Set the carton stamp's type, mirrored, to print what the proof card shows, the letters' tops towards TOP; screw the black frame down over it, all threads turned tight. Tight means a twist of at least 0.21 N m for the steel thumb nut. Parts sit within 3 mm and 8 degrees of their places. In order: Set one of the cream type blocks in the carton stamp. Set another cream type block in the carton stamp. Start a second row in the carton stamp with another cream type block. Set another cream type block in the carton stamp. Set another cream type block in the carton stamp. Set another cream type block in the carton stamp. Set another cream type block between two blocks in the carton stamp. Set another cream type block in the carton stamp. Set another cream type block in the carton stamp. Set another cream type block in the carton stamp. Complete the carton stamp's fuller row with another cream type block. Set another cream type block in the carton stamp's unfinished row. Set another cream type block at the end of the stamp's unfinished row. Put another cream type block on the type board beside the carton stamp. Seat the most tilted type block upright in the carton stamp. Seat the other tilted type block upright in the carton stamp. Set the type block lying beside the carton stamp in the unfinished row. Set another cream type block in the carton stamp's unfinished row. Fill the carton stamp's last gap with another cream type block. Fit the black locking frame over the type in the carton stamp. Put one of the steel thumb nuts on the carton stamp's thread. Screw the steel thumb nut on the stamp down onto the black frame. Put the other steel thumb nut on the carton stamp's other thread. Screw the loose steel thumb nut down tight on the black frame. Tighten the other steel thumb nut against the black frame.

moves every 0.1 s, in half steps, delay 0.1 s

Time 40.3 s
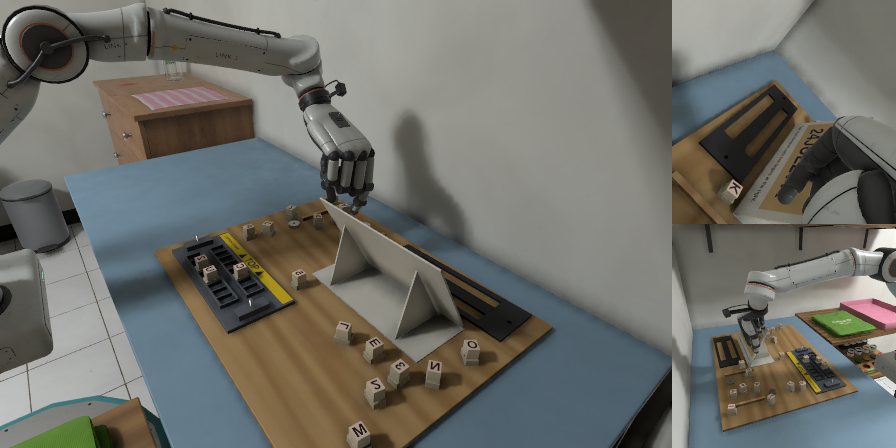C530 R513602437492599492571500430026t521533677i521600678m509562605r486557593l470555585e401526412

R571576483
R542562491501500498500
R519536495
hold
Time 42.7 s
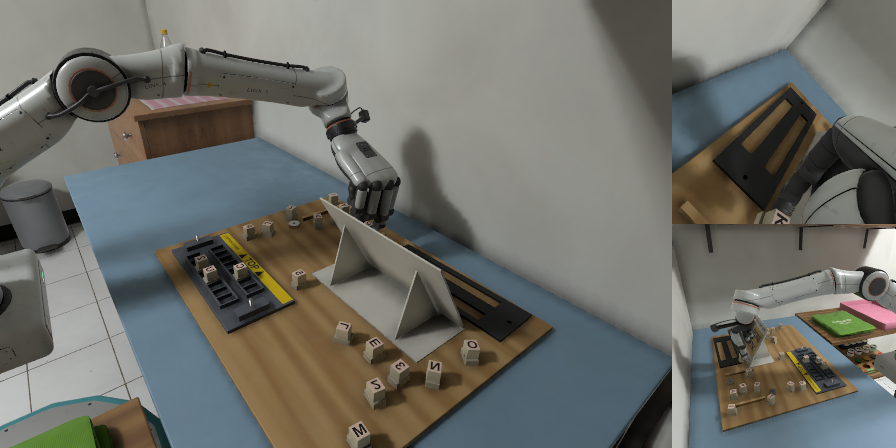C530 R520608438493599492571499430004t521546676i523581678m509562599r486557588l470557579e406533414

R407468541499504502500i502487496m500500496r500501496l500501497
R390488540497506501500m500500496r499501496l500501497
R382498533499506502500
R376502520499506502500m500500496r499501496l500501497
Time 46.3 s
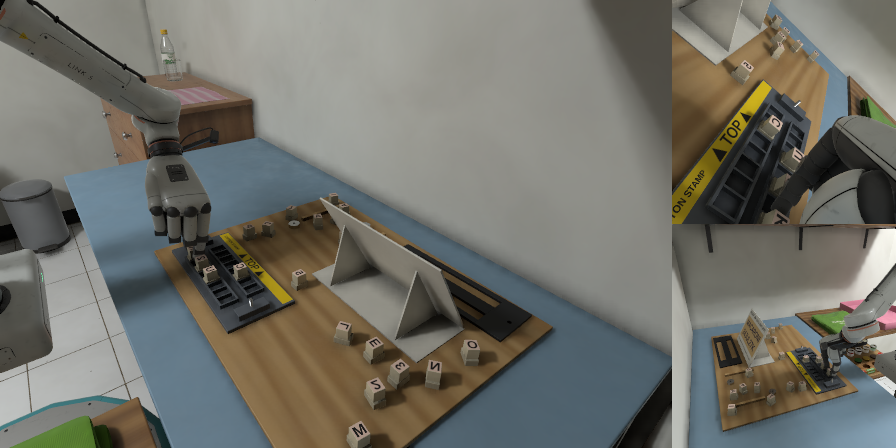C530 R431621425492599493556499417009t522543677i523582678m509565589r486560580l469559572e356495395

Rt500496500i499504500
hold
Rt501499500i500504500
Rt501502500
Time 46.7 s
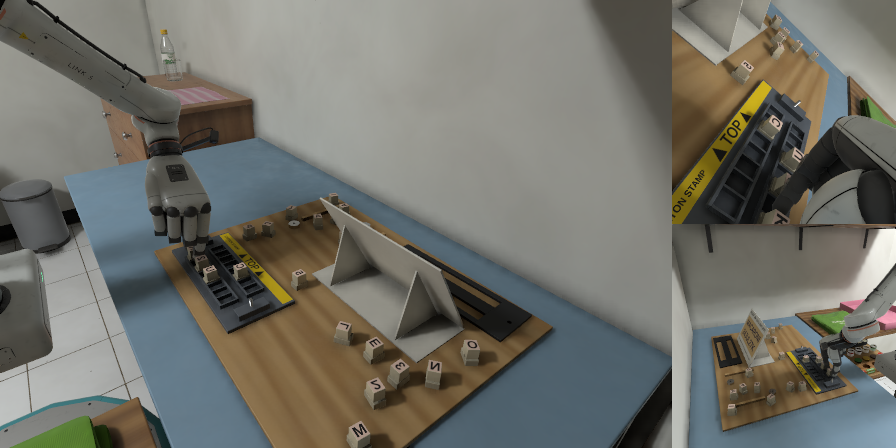C530 R430621425492599493556499417014t522539677i523584678m509565589r486560580l469559572e356495395

R499492497t501504500i500504501
R499476497t500503500
R501472498i499504500m500500503r500499502l500499502
R500484500m500501505r501498506l499499502
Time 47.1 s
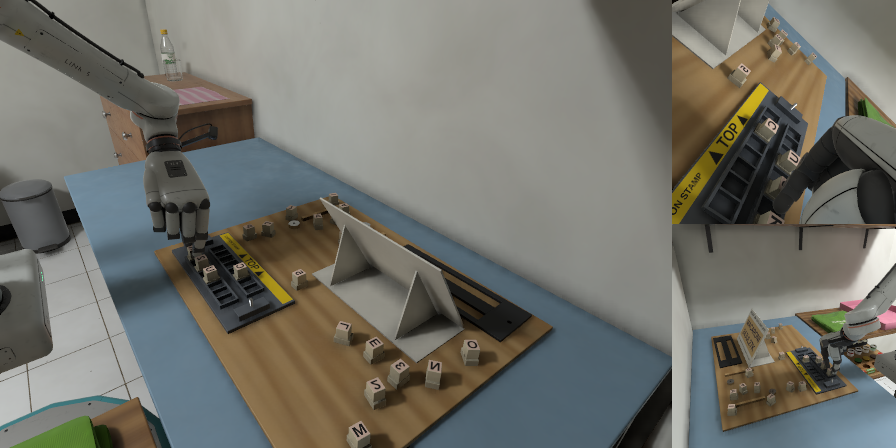C530 R430617425492599493556499417012t522543677i523588679m509564590r486560580l469559573e354494394

Rt499500500m500498509l500497507
Rm500495508r500499503l501499505
Rm500498508r499499507
R506492502500498500500t499494500i499505500m499500507l501500502
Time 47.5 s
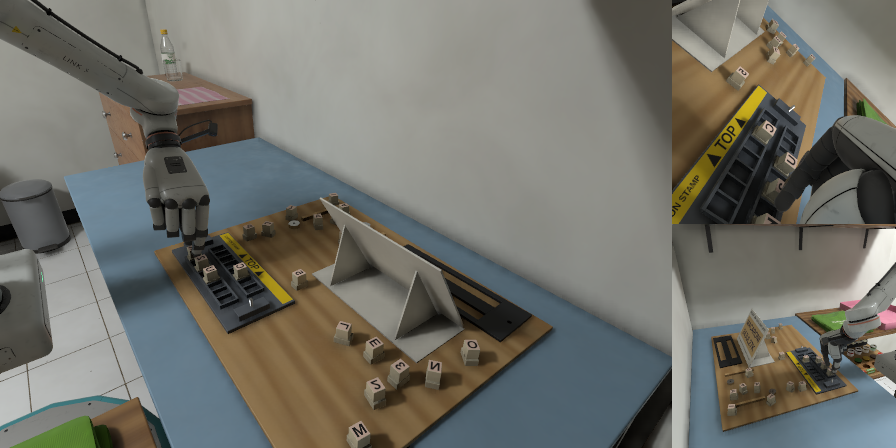C530 R430616425492599493556499417011t522543677i522591678m509561600r486558587l469557579e354494394

R516480513501492498500t500491500i499509500r500499506l500500502
R537478532503480497500r500500503l500500502
R562486555504466495500m500500501r500500502l500500502
R582496571507456494500t500498500l501500502
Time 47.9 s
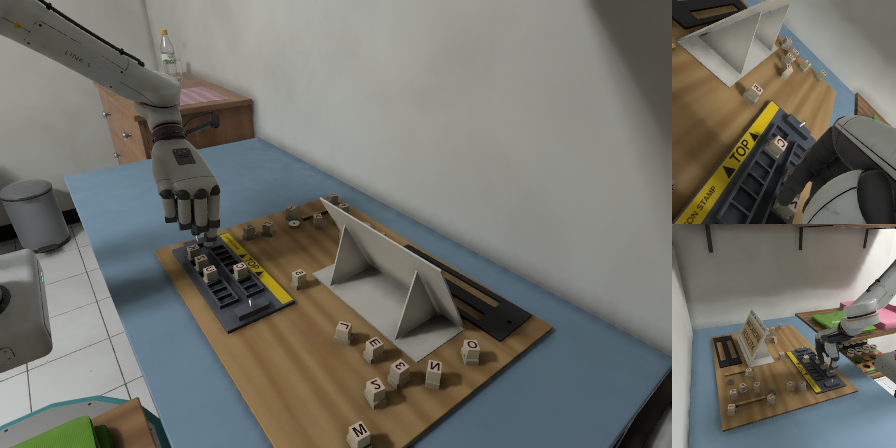C530 R439613432494600493567499426025t521534677i521599678m509562605r486557593l469557581e355494395

R593500582507450494500l501500502
R591500579509450493500l501499502
R585500572509454493500
R568504557509462495500l500499501
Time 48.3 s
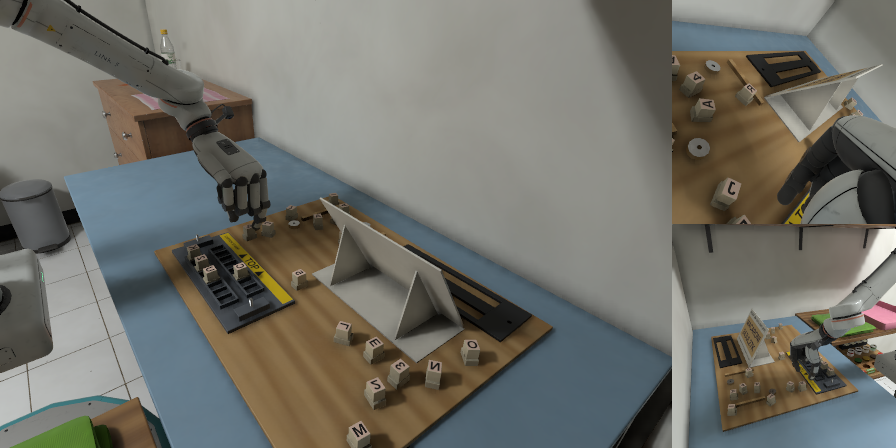C530 R458613450498600496589500455026t521534677i521599678m509562605r486557594l470556584e363497401

R542514536508476497500
R521516517506488496500
R507508505
hold
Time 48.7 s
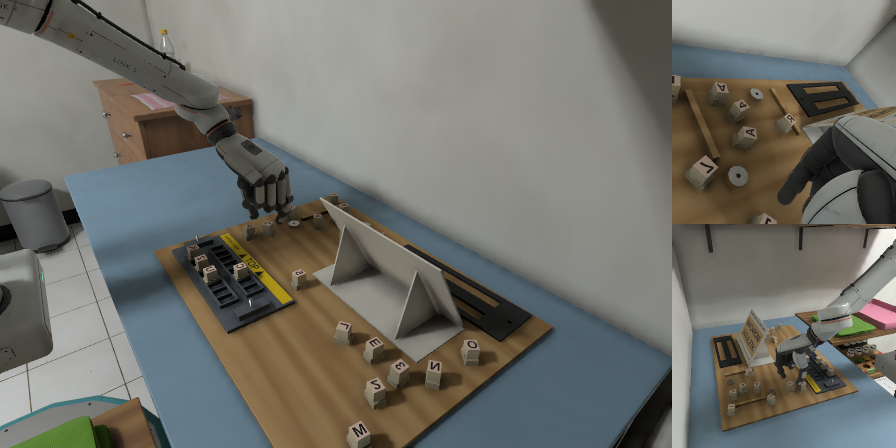C530 R465616455500600499594500466026t521533677i521599678m509562605r486557594l469556584e366499403

hold
hold
R498508499t500505500i500495500
R498516499
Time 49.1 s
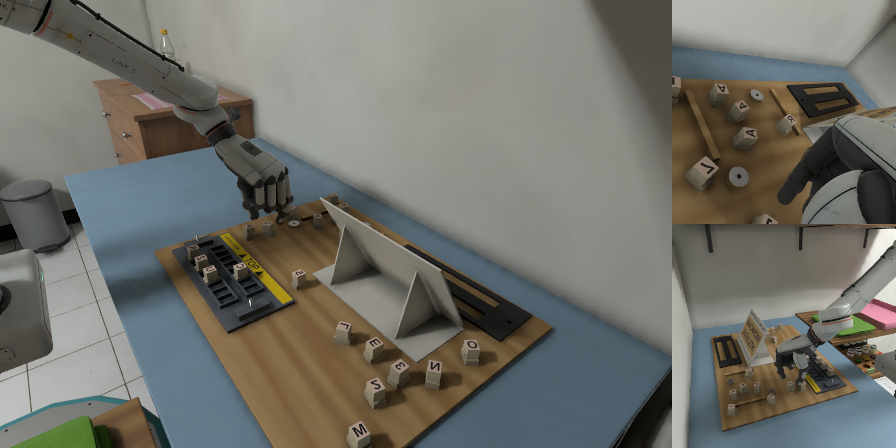C530 R465617455500600499594500466025t521534677i521599678m509562605r486557594l469556584e366499403

R499522497i500494500
R501522498501500498500t500504500i500494500
R499518497t500504500i500494500
R498508499t500504500i500494500
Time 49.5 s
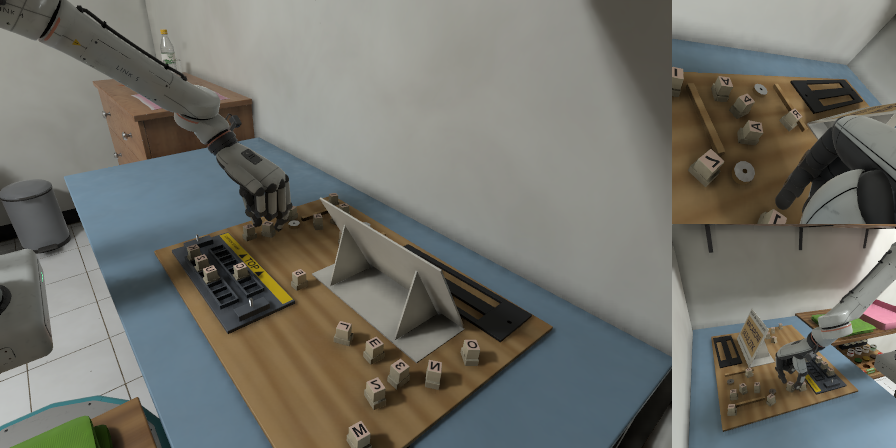C530 R465622455501600500594499466015t521540677i522591678m509562605r486557594l469556584e368500404

Rt500504500i500494500
Rt500504500i501494500
R499498497t500504500i501494500
Rt500504500i501494500
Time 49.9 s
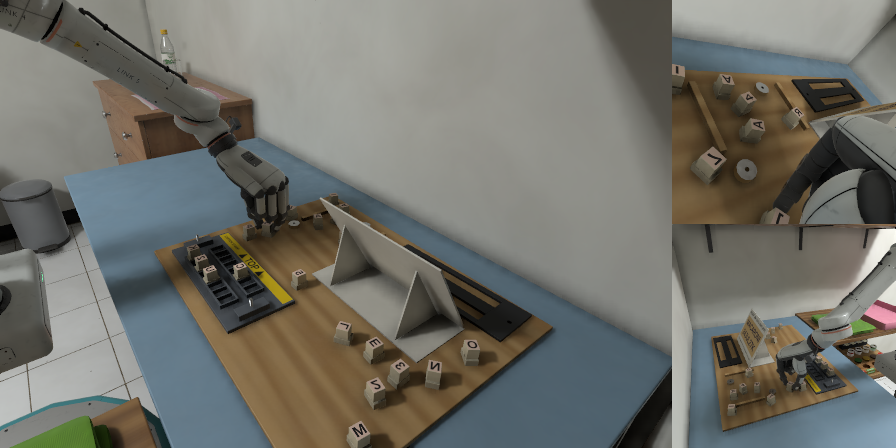C530 R465622455501600500594499466008t522545677i523585679m509562605r486557594l469556584e368500405

R499494497t500502500i500496499
R499486497t500507498i500492497m500500498r500500498l501500498
R498470495500498500500t501512496i502489495m500500495r500500496l501501496
R495454490500494500500t501513496i502489496r500500496
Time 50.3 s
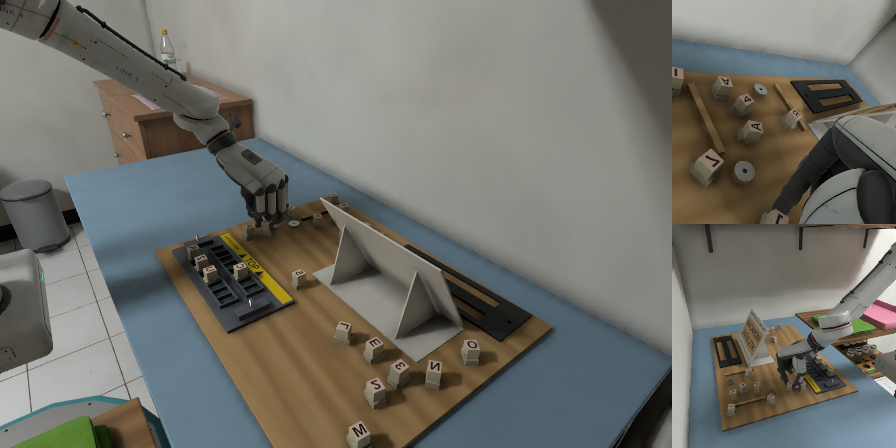C530 R465619455501600499594499466006t521545677i522582678m509562603r486557592l470556582e367499403

R488444465500482500500t501514496i502488496m500500495r500500496l501501496
R480444436500468500500m500500496r500500496l501501497
R475464417502458501500m500500496r500500496l501501497
R472486407501454503500m500500496r500501496l500501497
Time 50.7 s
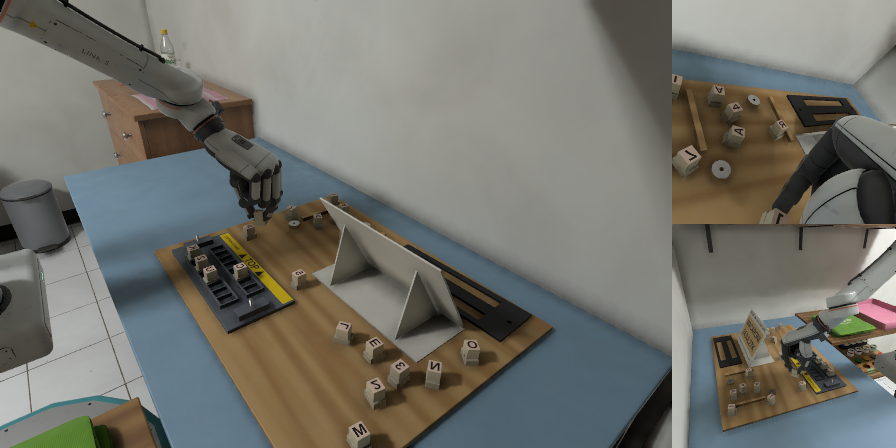C530 R461609443501600500599499488006t521546676i523583678m509562597r486557587l470557578e355493390

R473498414500458500500m500500496r500501496l500501497
R478498429500464500500m500500496r500501496l500501497
R481500443499470502500m500500496r499501496l500501497
R484500453500476500500m500500496r499501497
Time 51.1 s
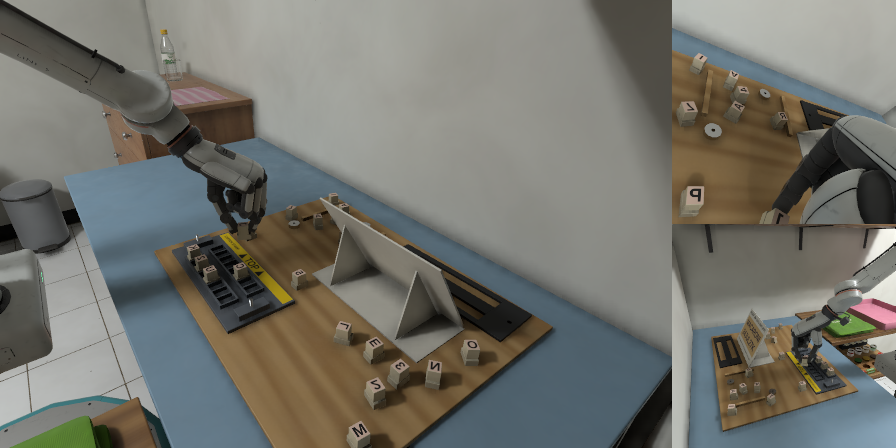C530 R456609427500600500599500517006t521546676i523583678m509563593r486558582l470559574e344492381

R486498458500480500500
R489498461499480502500m500501498r500502499
R489500463499480502500
R488500465500482500500
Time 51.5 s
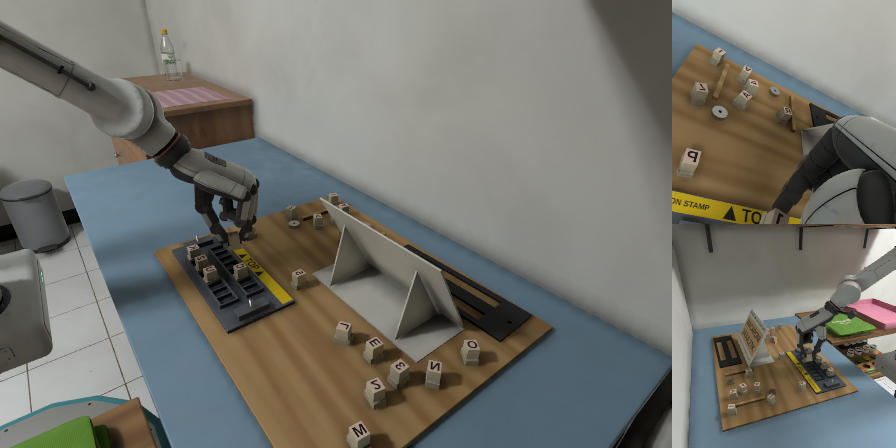C530 R453609419500600500595500532006t521546676i523583678m509564590r486560580l469559573e339492379

R489500463500482500500r499502499l500500499
R488498461499480502500
R486498458499478502500
R486500454500474500500
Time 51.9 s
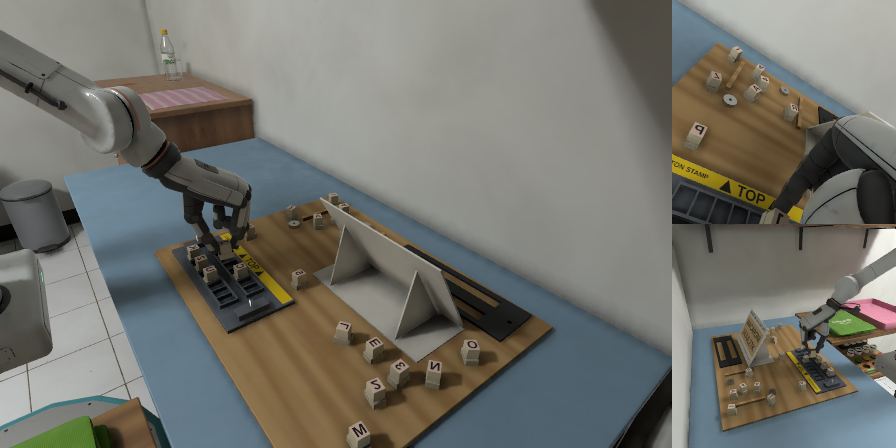C530 R450609411499600500589501546006t521546676i523583678m509564589r485561579l469559572e336492378

R486502454500474500500
R489508463500480500500
R492514476500486500500
R496510488
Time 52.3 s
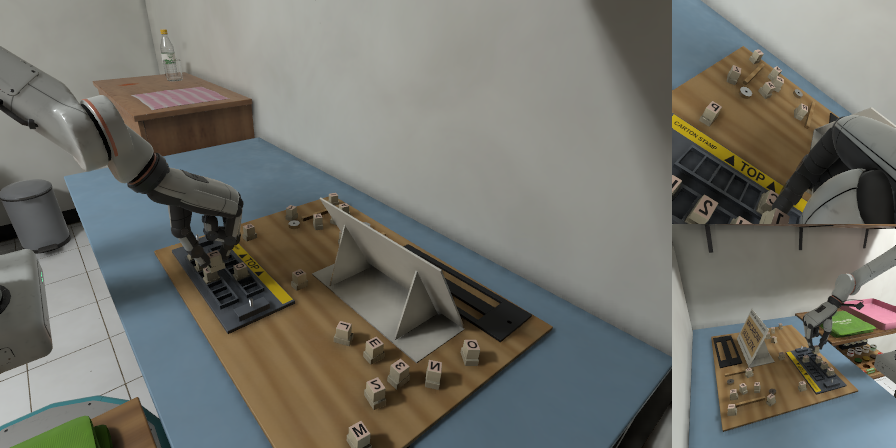C530 R448611403500600500581500559006t521546676i523583678m509564589r485561579l469559572e337492379

R498504495499498502500
hold
hold
R500514500500504500500
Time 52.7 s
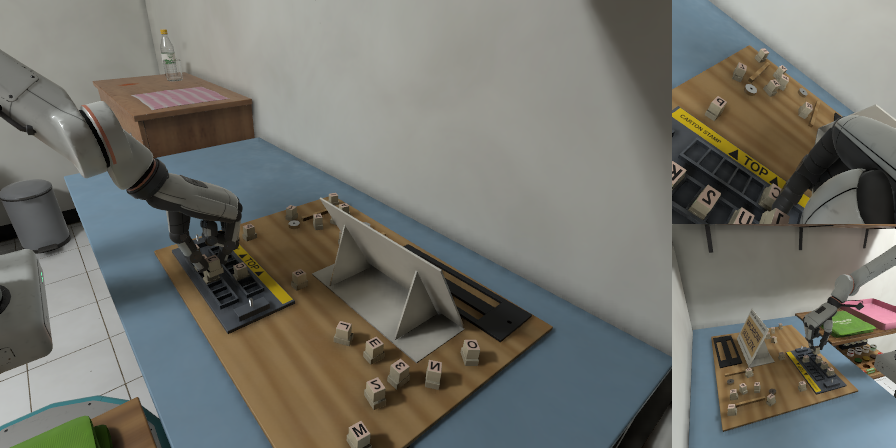C530 R447611402499600500580500560006t521546676i523583678m509564589r485561579l469559572e338492379

R498528499500508500500
R498532499
R498528499
R498524499
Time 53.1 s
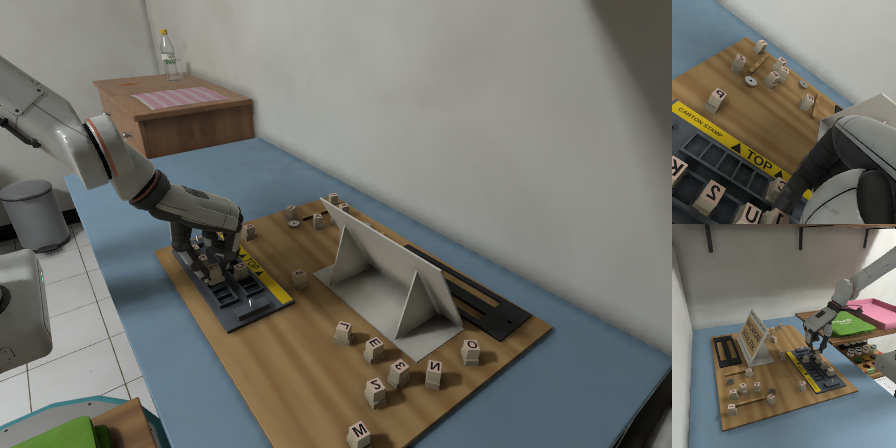C530 R447618402499600500582501557006t521546676i523583678m509564589r485561579l469559572e341492379

R500518500
R500512500
R498508499
R500502500
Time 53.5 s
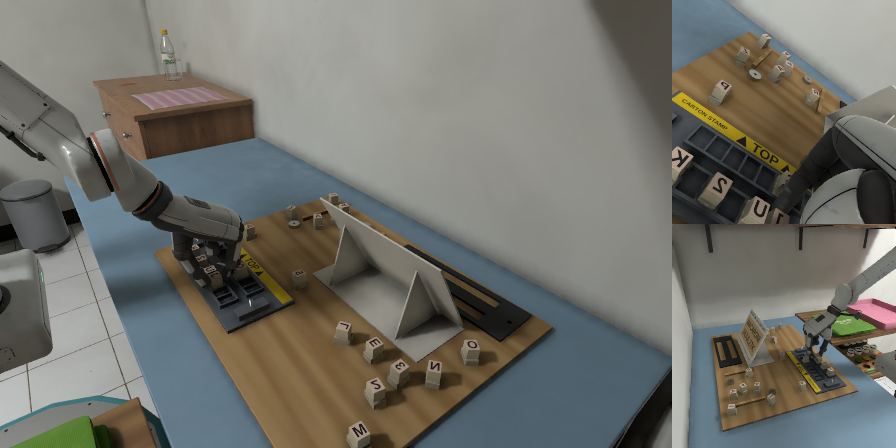C530 R447621402499600500582501557006t521546676i523583678m509564589r485561579l469559572e343492379

hold
hold
Rt501510498i501491498
Rt500503499i500497499
Rt500499500i500501500
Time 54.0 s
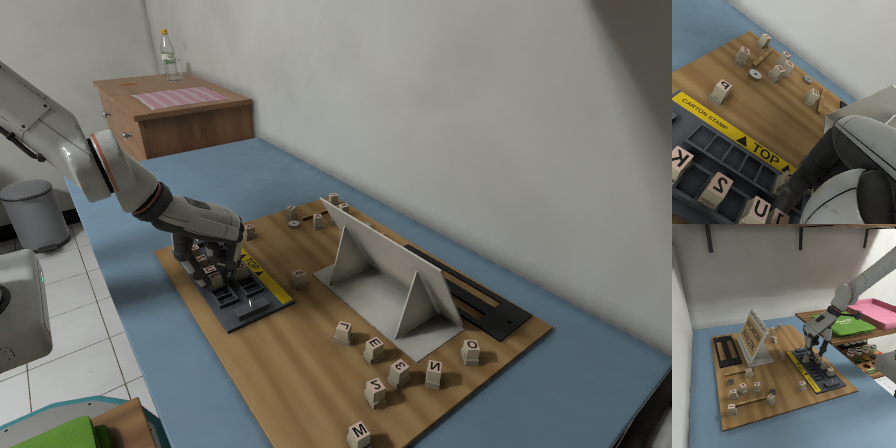C530 R447621402499600500582500557007t521546676i522583678m509564589r485561579l469559572e343492379

Rt500499500
Rt500498500i500502500
Rt500498500i500502500
Rt500496500i499504500
Rt500498500i499504500m500500502r500499501l500499501
Rt501500500i499504500m500497505r500497504l501498505
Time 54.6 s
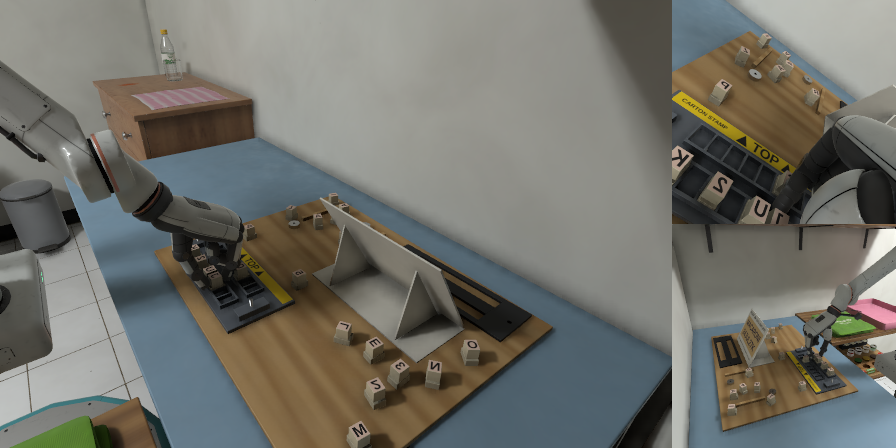C530 R447621402499600500582500557013t521541676i522587678m509564589r485561579l469559572e344492379

Rt500501500m500498510r500498504l502496506
R498496499m500499506r500498509l501498507
R499484497i500501500m500500504
R501472498m500500503r500499506l500501504
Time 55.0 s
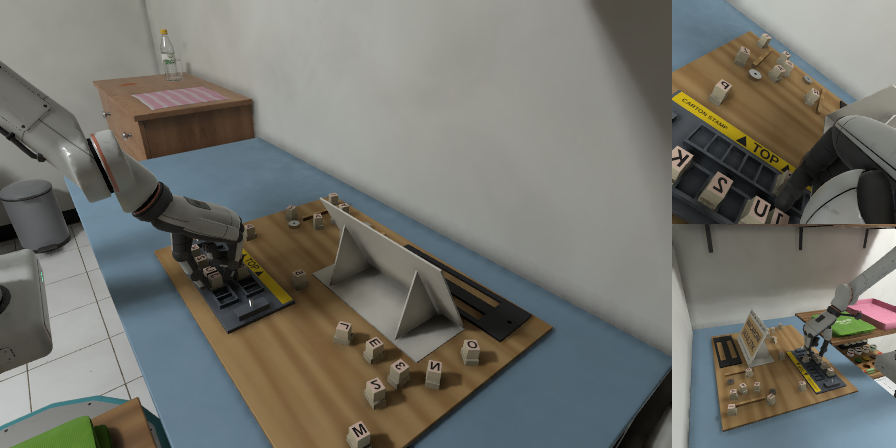C530 R447620402499600500582500557013t521542677i522591678m509561598r486558587l469556579e342492379

R500476500l501500502
Rm500500503r500500503l501500502
Rm499500503r500500503l501500502
Rm499500503l501500502
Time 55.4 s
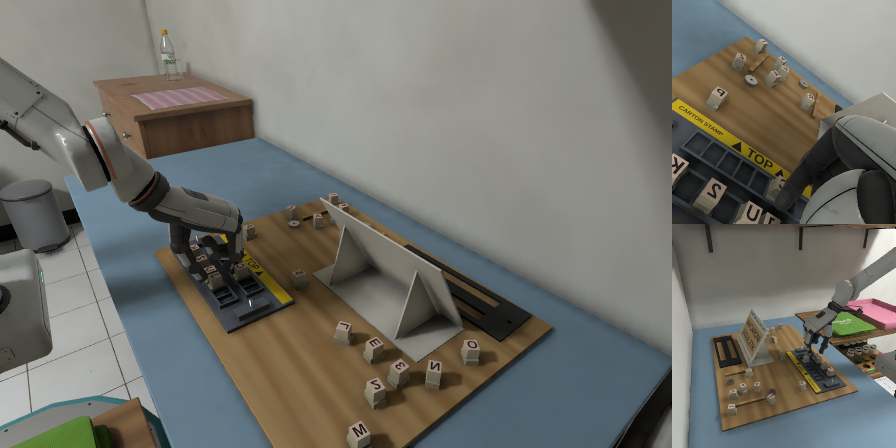C530 R447617402499600500582500557013t521542677i522591678m509561601r486558592l469556582e340492379

R501498503t500498500i499502500m500500503l501500502
R507488509t500492500i499508500m500501503
R516478524
R535482553
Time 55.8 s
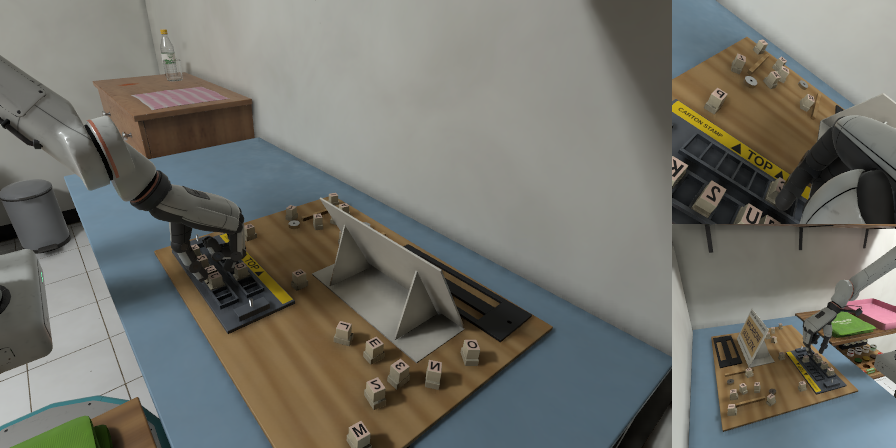C530 R448615404499600500582500557020t521537677i521596678m509561605r486558594l470556584e341492379

R555494580
R567500593500498500500
R572500597501496498500
R575498594501496498500
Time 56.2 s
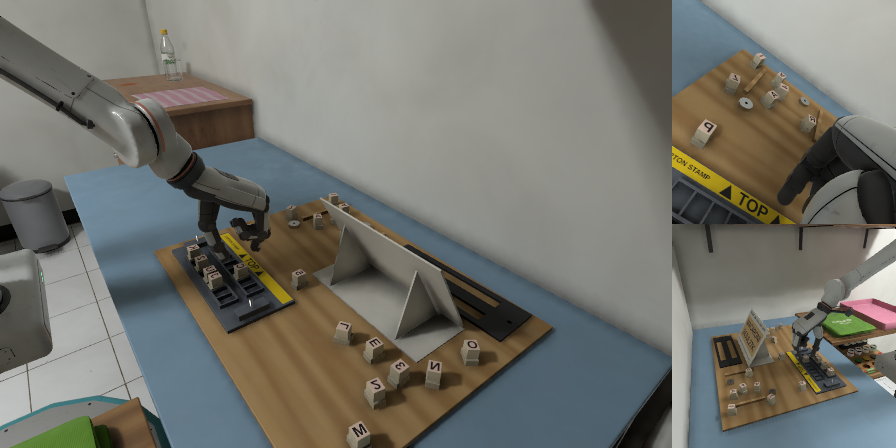C530 R461614421498600499582502558025t521534676i521599678m509562605r486558594l470556584e355493382

R578498586501494498500
R586496581503490497500
R594498571503488497500
R602498557503484497500
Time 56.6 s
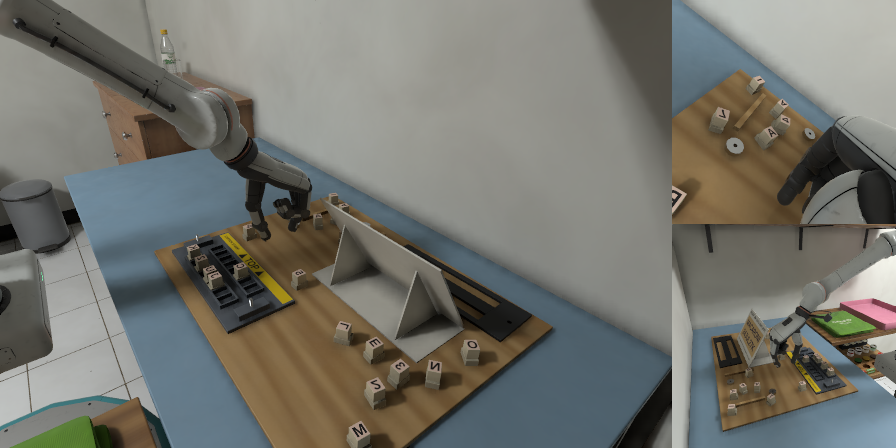C530 R479614439498600498578503562025t521534676i521599678m509562605r486558594l470556584e374499390

R610498543503480497500
R610498522503476497500
R601500505503476497500
R572508496504482495500
